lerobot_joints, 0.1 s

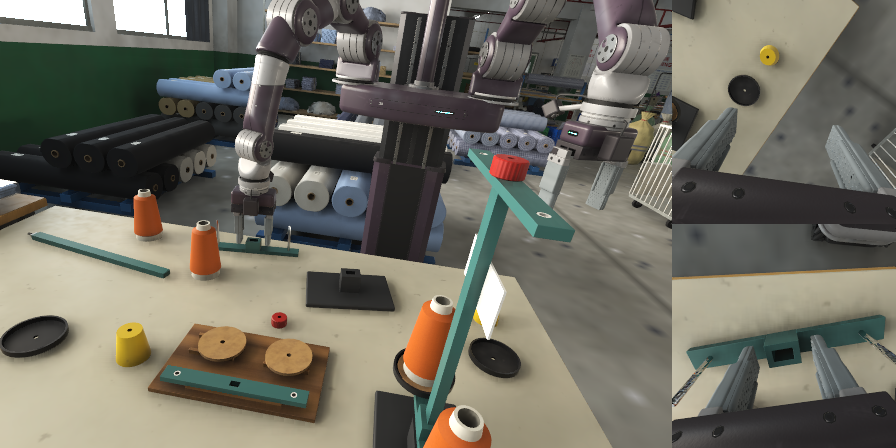R joints 18 61 39 64 1 17 -34, 441 -313 37, 0 0 -100, -26 97 1, 56. L joints 12 41 13 82 0 44 17, 518 290 281, 0 0 -100, -48 88 0, 94. Torso joints 832. Base. Camera 1172 38 460, -89 -19 -42, -25 96 10
{"right_j1.pos": 18.3, "right_j2.pos": 61.0, "right_j3.pos": 38.8, "right_j4.pos": 63.6, "right_j5.pos": 0.9, "right_j6.pos": 16.7, "right_j7.pos": -34.4, "right_grip.pos": 60, "left_j1.pos": 12.4, "left_j2.pos": 41.2, "left_j3.pos": 13.5, "left_j4.pos": 81.7, "left_j5.pos": -0.2, "left_j6.pos": 43.5, "left_j7.pos": 16.6, "left_grip.pos": 100, "t1.pos": 831.8, "forward.pos": 0.0, "left.pos": 0.0, "turn_left.pos": 0.0}

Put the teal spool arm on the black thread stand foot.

{"right_j1.pos": 18.4, "right_j2.pos": 62.8, "right_j3.pos": 38.7, "right_j4.pos": 62.4, "right_j5.pos": 1.6, "right_j6.pos": 16.0, "right_j7.pos": -35.1, "right_grip.pos": 60, "left_j1.pos": 12.4, "left_j2.pos": 41.2, "left_j3.pos": 13.5, "left_j4.pos": 81.7, "left_j5.pos": -0.2, "left_j6.pos": 43.5, "left_j7.pos": 16.5, "left_grip.pos": 100, "t1.pos": 831.9, "forward.pos": 0.0, "left.pos": 0.0, "turn_left.pos": 0.0}
